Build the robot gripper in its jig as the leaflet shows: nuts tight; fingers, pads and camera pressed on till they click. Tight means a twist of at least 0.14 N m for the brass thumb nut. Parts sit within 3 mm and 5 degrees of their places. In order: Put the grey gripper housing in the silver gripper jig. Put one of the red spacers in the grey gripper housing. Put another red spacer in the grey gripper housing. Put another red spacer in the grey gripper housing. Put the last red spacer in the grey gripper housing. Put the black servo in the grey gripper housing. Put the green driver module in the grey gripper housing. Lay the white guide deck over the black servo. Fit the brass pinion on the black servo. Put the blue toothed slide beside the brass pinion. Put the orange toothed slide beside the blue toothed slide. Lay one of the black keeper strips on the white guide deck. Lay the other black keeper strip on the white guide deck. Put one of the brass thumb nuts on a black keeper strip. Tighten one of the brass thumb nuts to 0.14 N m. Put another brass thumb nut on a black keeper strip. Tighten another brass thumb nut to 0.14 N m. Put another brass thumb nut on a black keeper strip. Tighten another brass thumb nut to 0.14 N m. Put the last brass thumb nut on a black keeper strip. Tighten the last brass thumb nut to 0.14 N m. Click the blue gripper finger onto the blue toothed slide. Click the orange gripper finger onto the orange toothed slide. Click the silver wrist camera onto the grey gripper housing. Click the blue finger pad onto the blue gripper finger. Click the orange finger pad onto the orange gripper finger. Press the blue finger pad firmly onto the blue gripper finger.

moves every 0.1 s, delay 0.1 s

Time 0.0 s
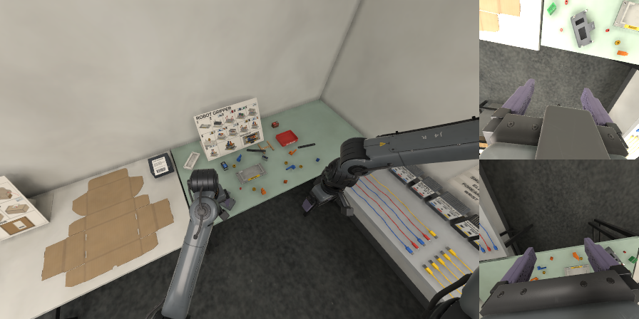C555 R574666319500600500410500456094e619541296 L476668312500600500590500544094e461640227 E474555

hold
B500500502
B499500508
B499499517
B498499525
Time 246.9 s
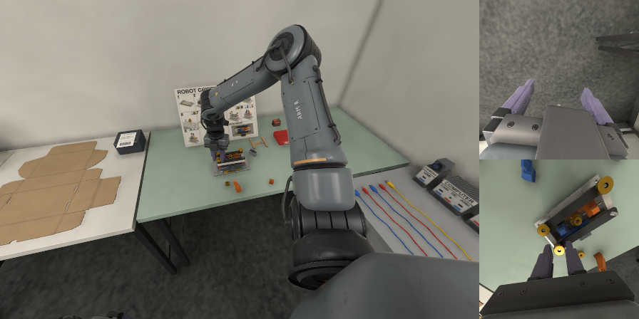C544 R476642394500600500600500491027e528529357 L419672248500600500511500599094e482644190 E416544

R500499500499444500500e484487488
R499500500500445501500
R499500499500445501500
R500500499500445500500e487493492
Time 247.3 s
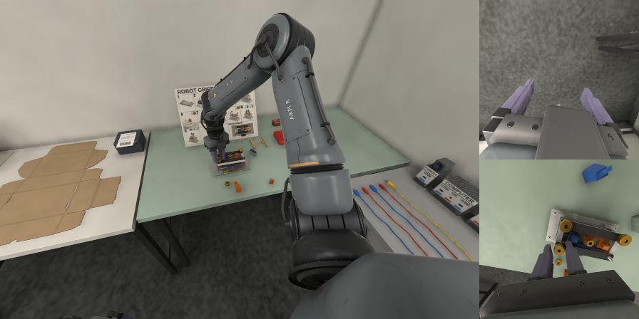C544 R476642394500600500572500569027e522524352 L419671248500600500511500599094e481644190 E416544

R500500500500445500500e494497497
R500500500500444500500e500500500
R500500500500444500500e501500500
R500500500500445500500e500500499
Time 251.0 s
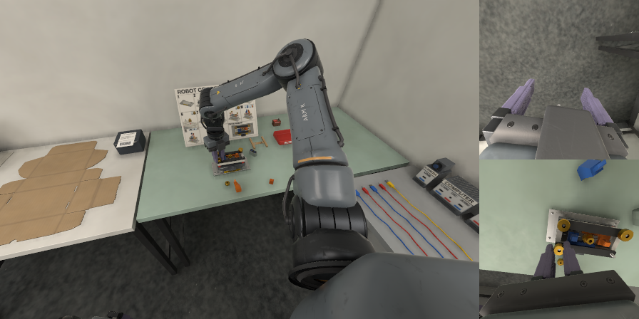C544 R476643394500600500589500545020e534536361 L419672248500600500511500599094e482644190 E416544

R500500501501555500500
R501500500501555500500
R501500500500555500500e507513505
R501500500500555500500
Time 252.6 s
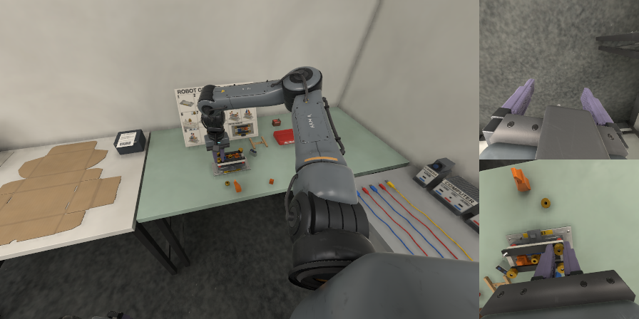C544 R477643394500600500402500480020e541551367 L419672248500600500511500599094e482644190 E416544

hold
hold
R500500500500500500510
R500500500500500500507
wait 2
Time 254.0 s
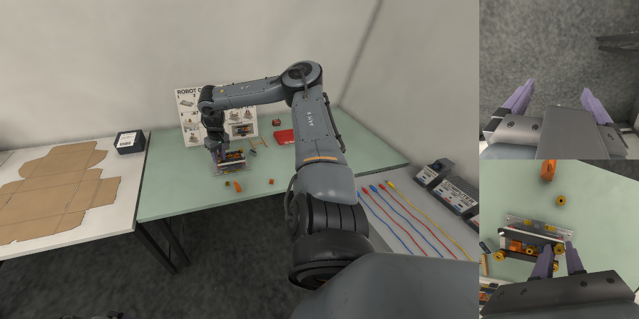C544 R477642394500600500429500429027e540548366 L419672248500600500511500599094e481644190 E416544

R501500501500445500500e492483494
R500500500500444500500
R500500500500444500500
R500500500499445500500
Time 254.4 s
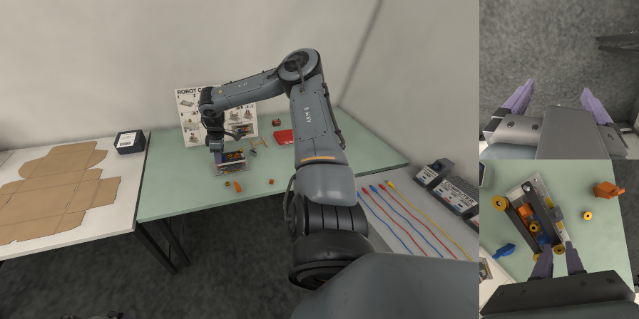C544 R477642394500600500508500400027e537541363 L419672248500600500511500599094e481644190 E416544

R500499501500445500500e488483491
R500500501500445500500
R500500500500444500500
R499500500500445500500
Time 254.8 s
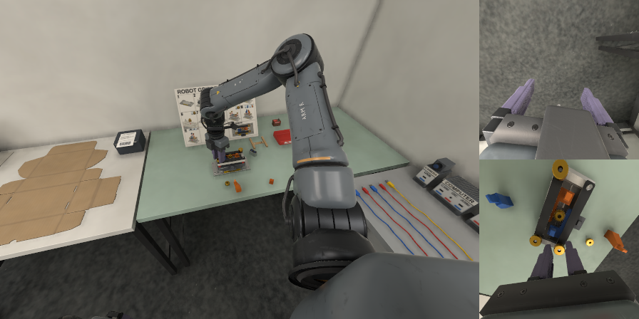C544 R477642394501600500581500441027e532534359 L419671248500600500511500599094e481644190 E416544

R500500501500445500500e485484490
R500500501500444500500
R499499500500445500500
R499500499500445500500
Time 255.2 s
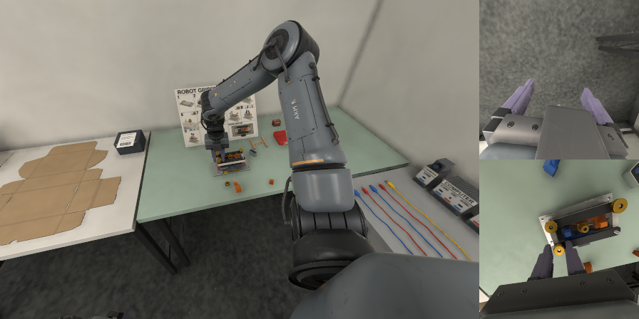C544 R477643395501600500597499523027e526527355 L419672248500600500511500599094e482644190 E416544

R500500500500444500500
R500500500499445500500
R499499500499445500500e490495493
R499499500500445501500e498498497
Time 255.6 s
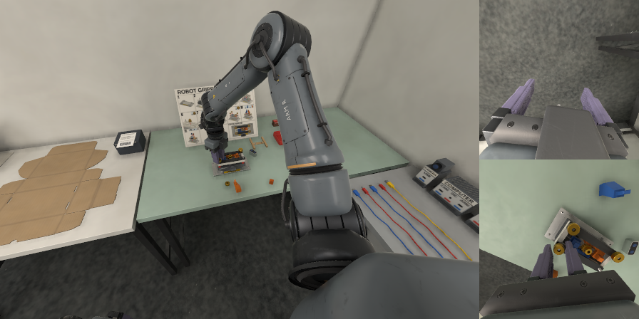C544 R476643394501600500546500589027e519523351 L419672248500600500511500599094e482644190 E416544

R500500499500445500500e501499499
R500500499500444500500e500500500
R500500500500444500500e501500500
R500500500500445500500e501500501
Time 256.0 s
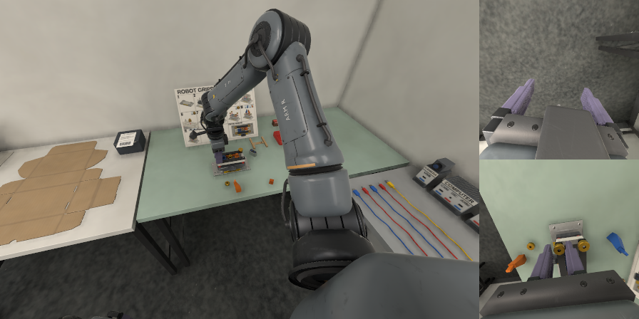C544 R476642394500600500463500593027e518522350 L419671248500600500511500599094e481644190 E416544

R501500499499445500500e500500501
R501500500500444500500
R500500500500444500500
R500501499500445500500
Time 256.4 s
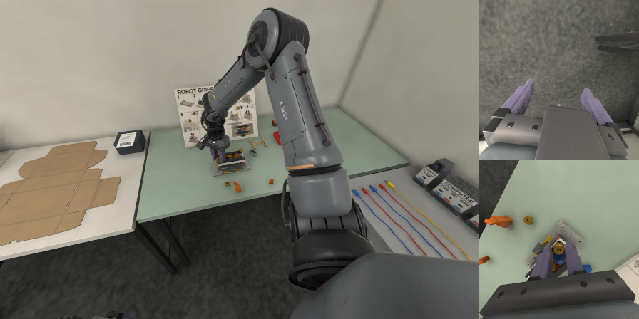C544 R476642394500600500405500532027e517521349 L419672248500600500511500599094e482644190 E416544

R501502500500449500500
R500501500500468500500
R500500500
hold
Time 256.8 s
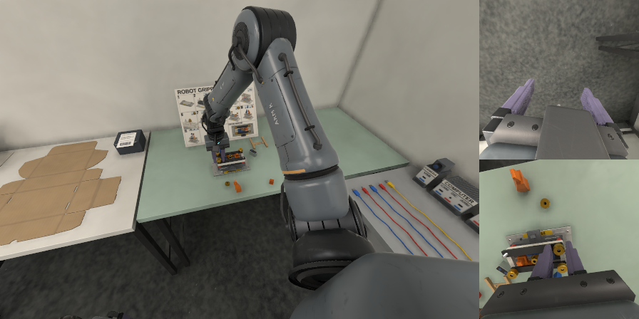C544 R476643394500600500404500473027e510520345 L419672248500600500511500599094e482644190 E416544

hold
R500500500500500500473
hold
hold
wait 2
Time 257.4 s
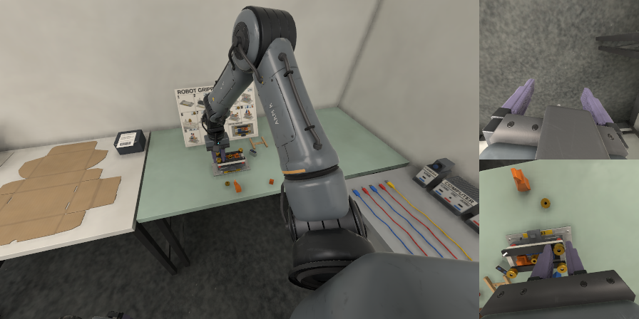C544 R476643394500600500404500473021e510520345 L419672248500600500511500599094e482644190 E416544

hold
R500500500500504500500
R500500500500524500500
R499500500500545500500
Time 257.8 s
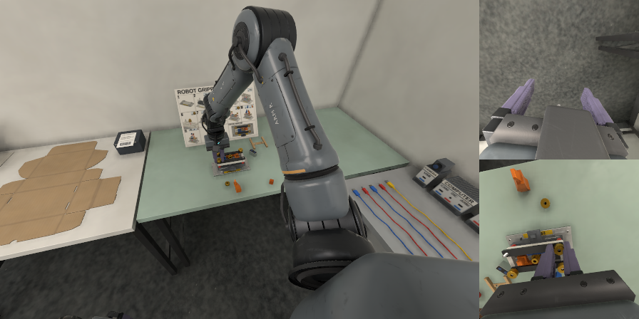C544 R477643394500600500403500475020e510520345 L419672248500600500511500599094e482644190 E416544

R499500500500554500500
R499500500500555500500
R499500501500555500500
R499500501500556501500
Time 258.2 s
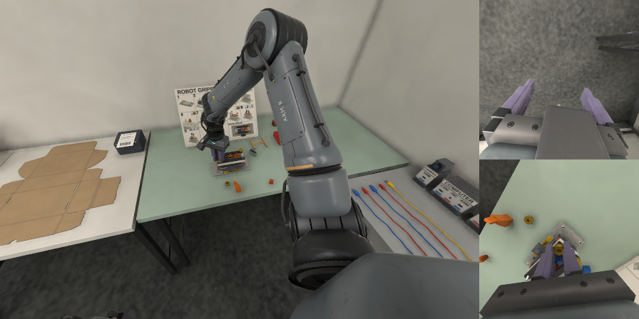C544 R476643394501600500413500549020e517522349 L419672248500600500511500599094e482644190 E416544

R499500501500556501500
R500500501500555501500
R500500501500555501500
R500500501500555500500
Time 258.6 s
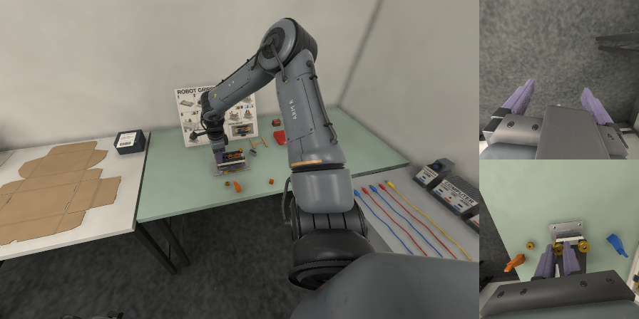C544 R476643394500600500481500598020e525527355 L419672248500600500511500599094e482644190 E416544

R500500501500556500500
R500500501500556500500
R500500501500555500500
R500500501500555500500
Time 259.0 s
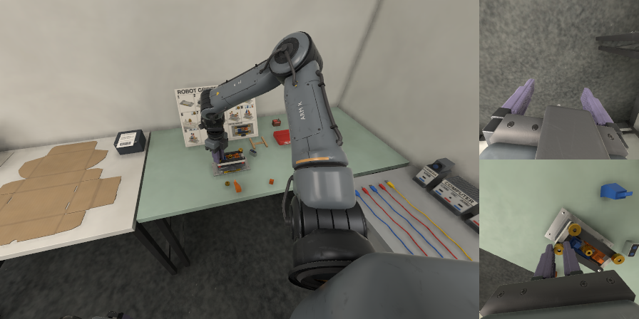C544 R476643394500600500562500578020e532533359 L419672248500600500511500599094e482644190 E416544

R500500501500556500500
R500500501500556500500
R501500500501555500500
R501500500501555500500
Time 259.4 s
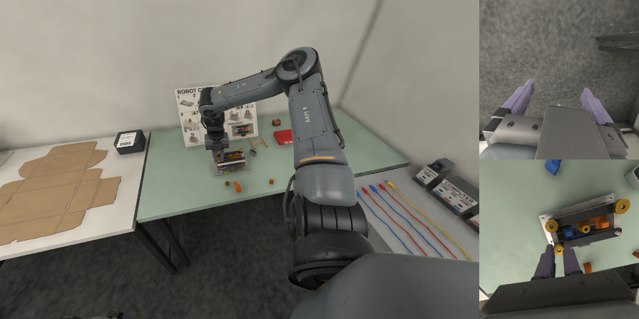C544 R476643394500600500600500504020e537541363 L419672248500600500511500599094e482644190 E416544

R501500500500555500500
R500500500500555500500
R500500500500556500500e502504501
R500500500500556501500
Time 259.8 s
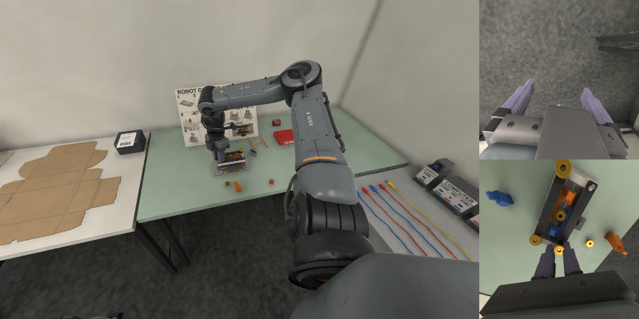C544 R477643394501600500568500427020e540549366 L419672248500600500511500599094e482644190 E416544

R500500500500555500500e501501500
R500500500500555500500e500500500
R500500500500555500500e500497499
R500500500500556500500
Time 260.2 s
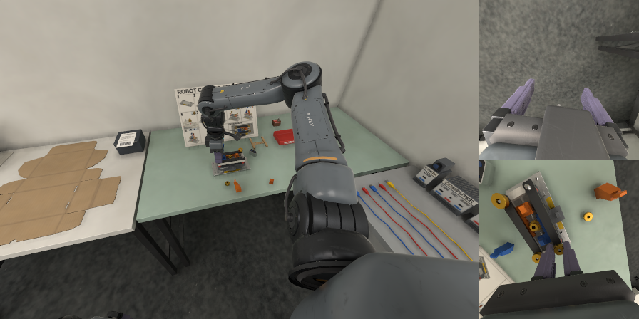C544 R477643394500600500489500401020e540549366 L419671248500600500511500599094e481644190 E416544

R500500499500556500500e500500500
R500500499500555500500
R500500500500555500500e503510503
R499500500501552500500
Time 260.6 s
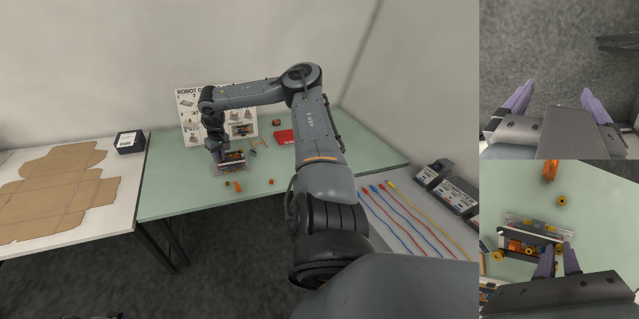C544 R477643394500600500418500443020e541550366 L419671248500600500511500599094e481644190 E416544

R499500500500532500500
R500500500500511500500
R500500500500499500500
R500500500500497500500
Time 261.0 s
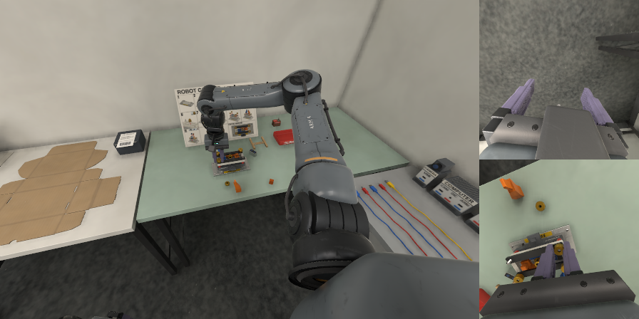C544 R476643394500600500401500489020e541553367 L419672248500600500511500599094e481644190 E416544

hold
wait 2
R500500500500499500510
R500500500500500500508
hold
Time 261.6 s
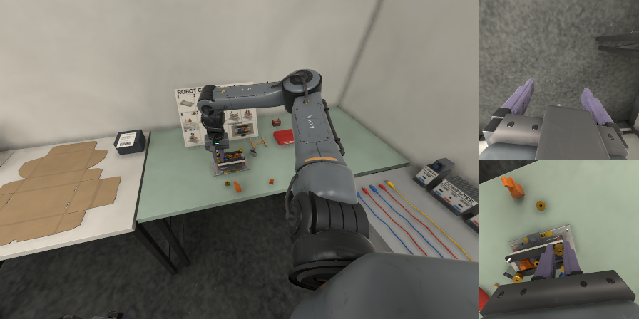C544 R476643394500600500401500487020e541553367 L419672248500600500511500599094e482644190 E416544

hold
hold
hold
R500500500500497500500
R500499500500482500500e496485496
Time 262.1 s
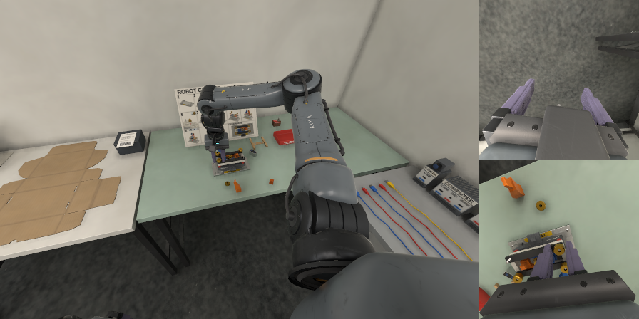C544 R476643394500600500401500487028e541553367 L419672248500600500511500599094e482644190 E416544

R500498500500464500500
R500498501500455500500e495481494
R500499501500454500500
R501500500500454500500
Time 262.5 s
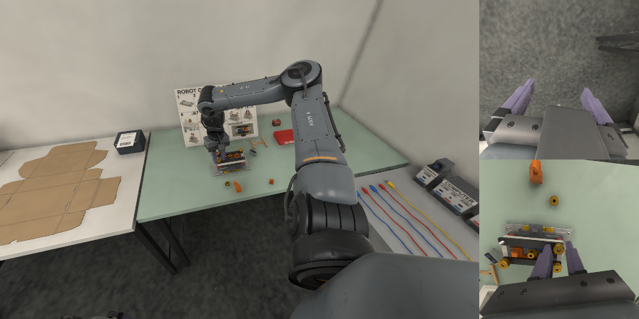C544 R476642394500600500418500443028e539546365 L419672248500600500511500599094e482644190 E416544

R500501500500456500500e498494498
R500501500500472500500
R500501500500490500500
hold
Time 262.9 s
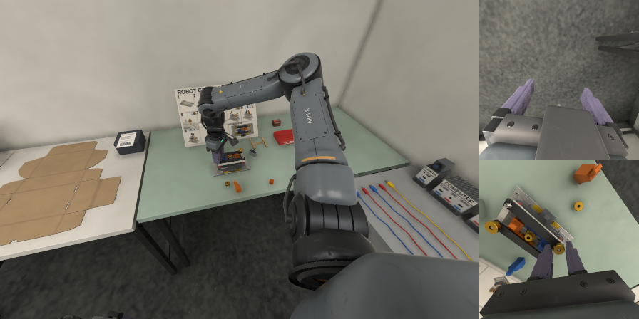C544 R477643394500600500464500407028e538543364 L419672248500600500511500599094e482644190 E416544

hold
R500500500500500500473
hold
hold
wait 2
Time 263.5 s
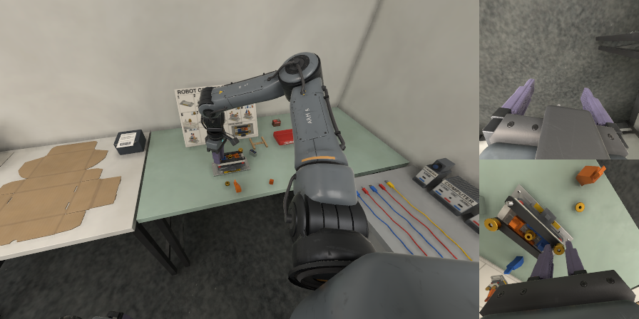C544 R477643394500600500465500406021e538543364 L419672248500600500511500599094e482644190 E416544

hold
R500500500500502500500
R500500500500512500500
R500500500500523500500
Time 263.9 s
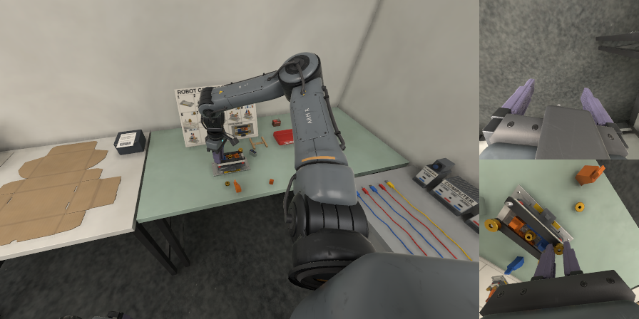C544 R477643394500600500462500407020e538543364 L419672248500600500511500599094e482644190 E416544

R500500500500529500500
R500500500500530500500
R499500500500530500500
R499500500500530500500
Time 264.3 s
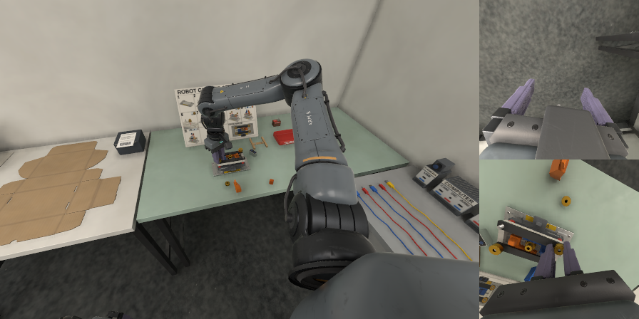C544 R477643394501600500427500431020e540547365 L419672248500600500511500599094e482644190 E416544

R500500500500529500500e502505501
R500500500500528500500
R500500500500518500500
R500500500500507500500
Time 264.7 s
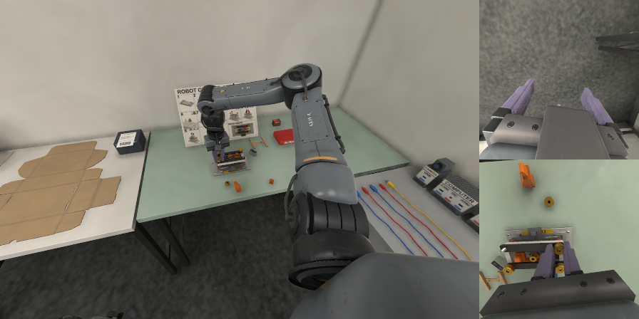C544 R476642394500600500406500467020e540550366 L419671248500600500511500599094e481644190 E416544

hold
hold
R500500500500500500510
hold
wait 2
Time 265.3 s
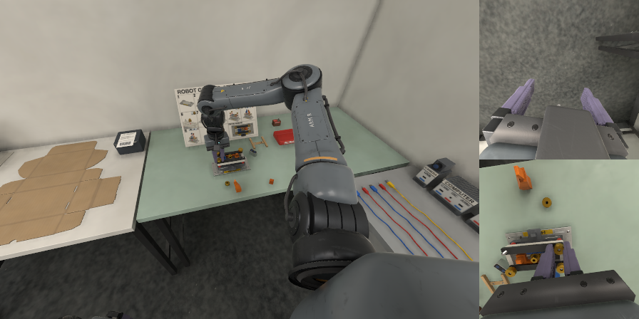C544 R476643394500600500405500469020e541550366 L419671248500600500511500599094e481644190 E416544

hold
hold
R500495499500499500500
R501486498500497500500
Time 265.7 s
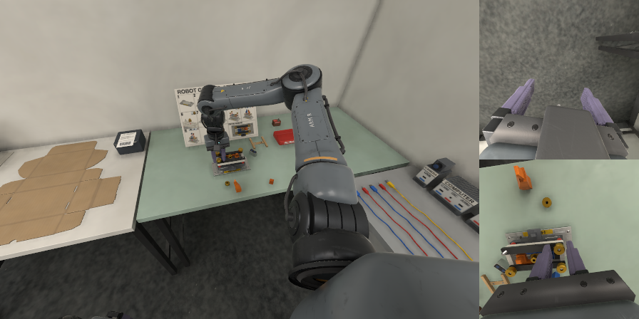C544 R476642394500600500405500469030e541550366 L419671248500600500511500599094e481644190 E416544

R505482492500487500500
R511487480500471500500
R515500472500460500500
R516516469500456500500e513484492
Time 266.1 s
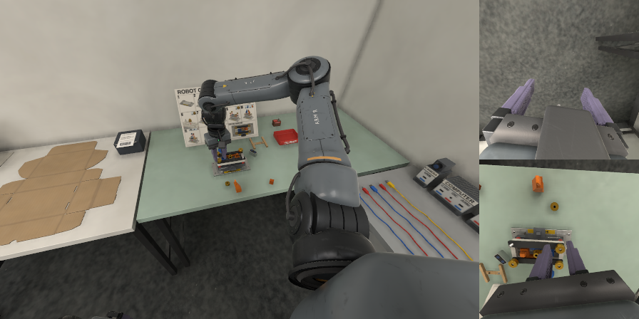C544 R479636389500600500415500448030e544544364 L419671248500600500511500599094e482644190 E416544

R515526471499459500500
R512529477499467500500
R508526484500476500500
R504520491500487500500
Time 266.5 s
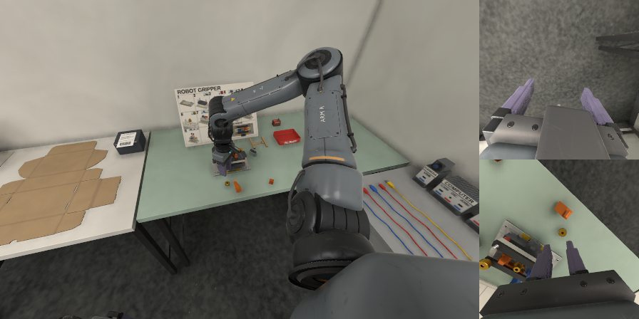C544 R485646377500600500460500408030e548540362 L419672248500600500511500599094e482644190 E416544

R502513496500495500500
R501506499
hold
R500500501
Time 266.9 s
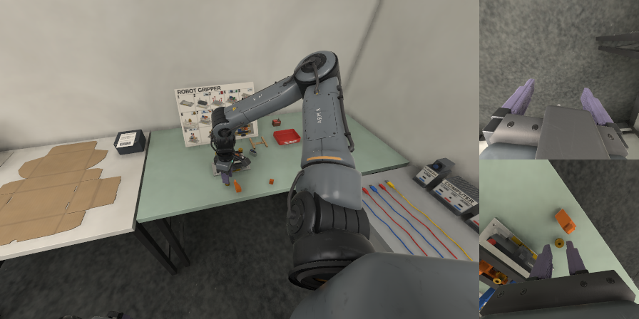C544 R486653375500600500472500404030e547542363 L419672248500600500511500599094e482644190 E416544

hold
hold
R500500500500500500507
hold
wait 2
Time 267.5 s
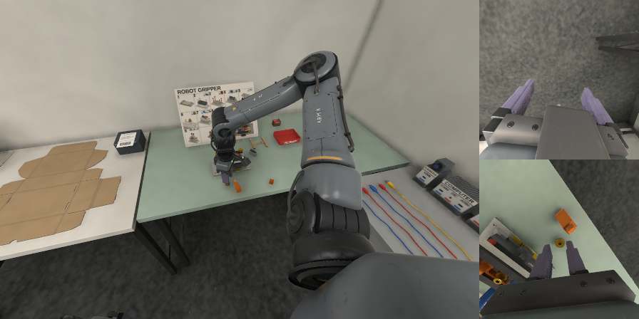C544 R486653375500600500472500404030e547542363 L419672248500600500511500599094e482644190 E416544

hold
hold
hold
R499507500
R499515500
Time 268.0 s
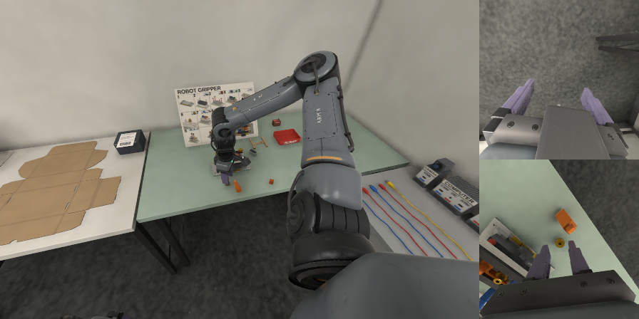C544 R486653375500600500472500404037e547542363 L419672248500600500511500599094e482644190 E416544

R499517500
R499515500
R500509500
hold
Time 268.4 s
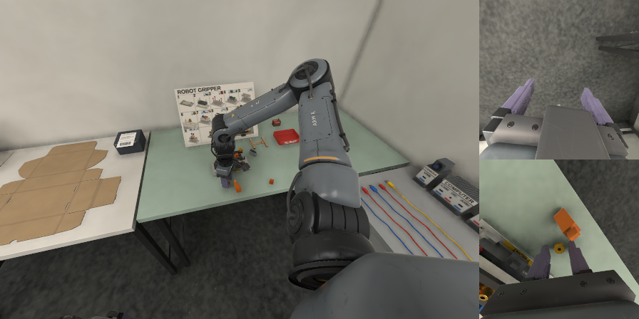C544 R486660375500600500472500404037e546547365 L419672248500600500511500599094e482644190 E416544

hold
R500500500
hold
hold
R500500500500500500463
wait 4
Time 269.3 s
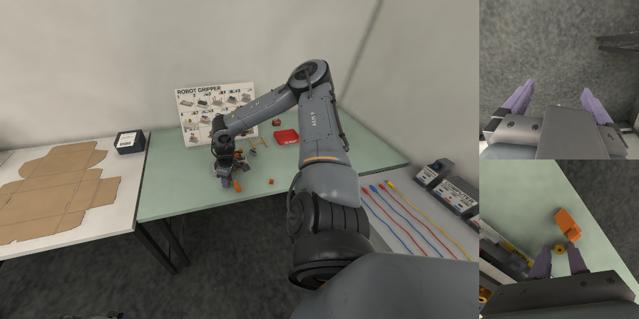C544 R486660375500600500472500404026e546547365 L419672248500600500511500599094e482644190 E416544

hold
hold
hold
R500494500
R500483500500498500500
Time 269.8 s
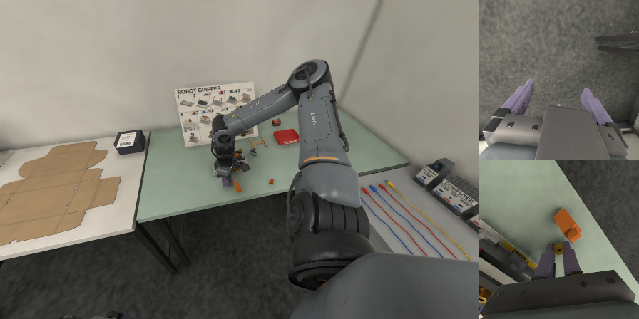C544 R486660375500600500472500404020e546547365 L419672248500600500511500599094e482644190 E416544

R501474502500490500500
R503471505499476500500
R504475507499464500500
R505485508500456500500
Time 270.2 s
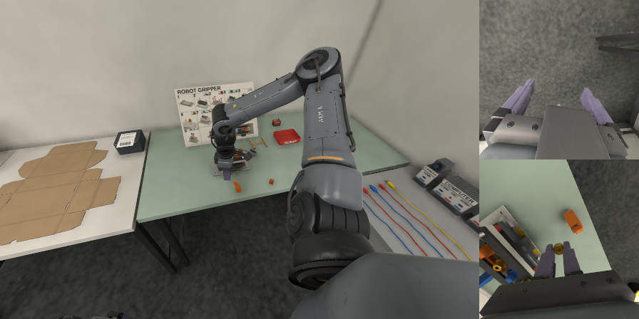C544 R487649376500600500498500400020e548540362 L419672248500600500511500599094e482644190 E416544

R506493508500451500500e495482491
R507495508500450500500e494482491
R506495509500451500500e494484492
R505495510500451500500e493485492
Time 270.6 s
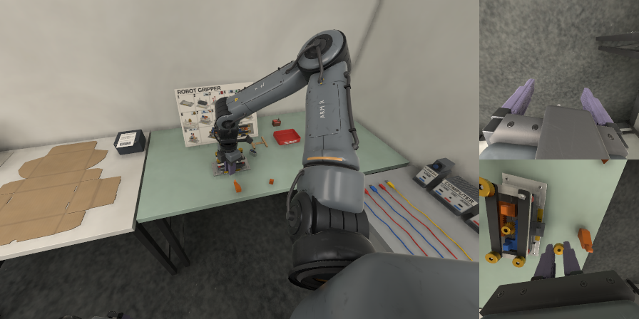C544 R490645380500600500566500425020e546532358 L419672248500600500511500599094e482644190 E416544

R506495509500450500500
R506495509500450500500
R506495509500450500500
R506495509500450500500
